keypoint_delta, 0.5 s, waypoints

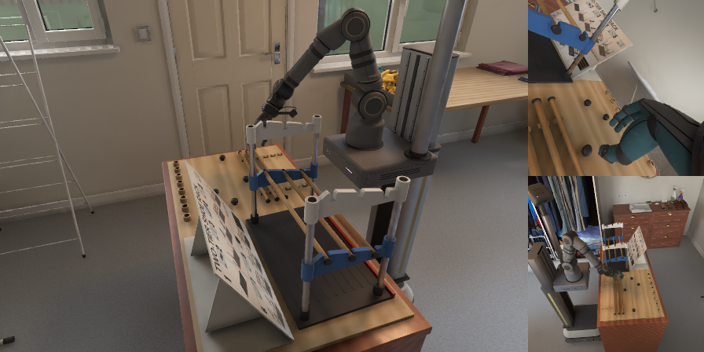R -31 534 1112, -10 99 -6, -78 -12 -62, 31, tips 13 18 104, 20 61 105, 5 61 105. Base. Camera 704, -1 51 86, 100 2 0

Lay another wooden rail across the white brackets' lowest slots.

R464580533503502490478497519t500500500i500500500m500500500 B500500500
